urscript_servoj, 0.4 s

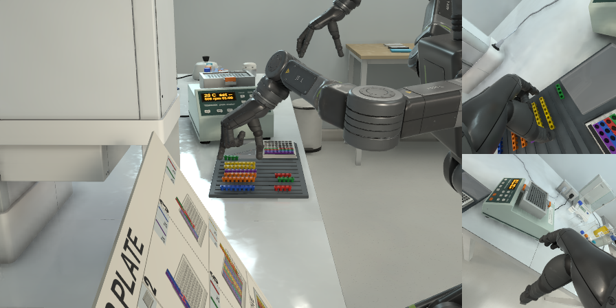R joints 42 131 -8 130 117 -56 31, 344 -343 1059, 0 0 -100, 100 0 0, 96, tips 15 -12 123, 21 106 124, 4 106 125, -13 107 122, -28 104 102. L joints 97 34 -82 102 56 -82 67, 576 104 890, 0 -1 -100, -100 1 0, 52, tips 15 -1 125, 15 -92 127, 6 -44 74, -10 -40 66, -21 -39 59. Torso joints 185. Base. Camera 538 1297 1280, 5 -95 -31, -100 -4 -1
servoj([0.7247, 2.2830, -0.1344, 2.2749, 2.0474, -0.9767, 0.5362]) # right
rq_move(0) # right
set_thumb([0.015, -0.012, 0.123]) # right
set_index([0.021, 0.106, 0.124]) # right
set_middle([0.004, 0.106, 0.125]) # right
set_ring([-0.013, 0.107, 0.122]) # right
set_little([-0.028, 0.104, 0.102]) # right
servoj([1.6943, 0.6002, -1.4340, 1.7781, 0.9774, -1.4239, 1.1726]) # left
rq_move(117) # left
set_thumb([0.015, -0.001, 0.125]) # left
set_index([0.015, -0.092, 0.127]) # left
set_middle([0.006, -0.044, 0.074]) # left
set_ring([-0.010, -0.040, 0.066]) # left
set_little([-0.021, -0.039, 0.059]) # left
set_torso([0.185])
set_base([0.000, 0.000, 0.0000])

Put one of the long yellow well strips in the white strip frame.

servoj([1.6945, 0.5993, -1.4344, 1.7795, 0.9761, -1.4251, 1.1746]) # left
rq_move(174) # left
set_thumb([0.016, -0.021, 0.125]) # left
set_index([0.016, -0.078, 0.128]) # left
set_middle([0.006, -0.043, 0.071]) # left
set_ring([-0.010, -0.040, 0.063]) # left
set_little([-0.021, -0.039, 0.057]) # left
set_base([0.000, 0.000, -0.0003])
